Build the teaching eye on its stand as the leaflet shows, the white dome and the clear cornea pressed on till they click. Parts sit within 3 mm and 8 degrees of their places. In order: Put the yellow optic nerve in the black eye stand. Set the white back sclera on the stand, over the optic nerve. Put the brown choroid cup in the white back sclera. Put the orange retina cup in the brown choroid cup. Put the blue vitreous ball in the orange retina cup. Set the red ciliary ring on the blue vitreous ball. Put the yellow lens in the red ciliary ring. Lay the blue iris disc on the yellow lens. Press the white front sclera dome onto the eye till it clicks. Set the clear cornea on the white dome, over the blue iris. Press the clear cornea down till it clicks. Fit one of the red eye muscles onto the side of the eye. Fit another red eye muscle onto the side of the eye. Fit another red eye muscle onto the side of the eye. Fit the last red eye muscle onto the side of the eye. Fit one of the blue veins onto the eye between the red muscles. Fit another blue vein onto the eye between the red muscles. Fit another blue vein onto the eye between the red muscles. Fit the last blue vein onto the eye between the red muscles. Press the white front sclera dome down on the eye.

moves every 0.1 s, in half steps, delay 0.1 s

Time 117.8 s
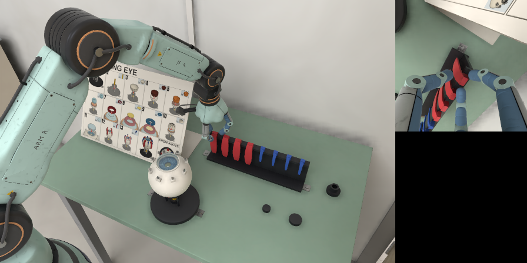C544 R504679439506599512547486587031t500476647i520511647m480511647e447567383

R500502500
Rt500505500i495497500m505497500
hold
Rt500505500i495497500m505497500
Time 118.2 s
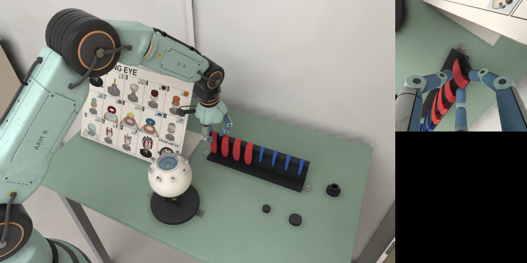C544 R503680439506599512547486587029t500477647i519511647m481511647e447568384

Rt500505500i495497499m505497499
Rt500505500i499499499m501500499
Rt500505500
Rt500505500
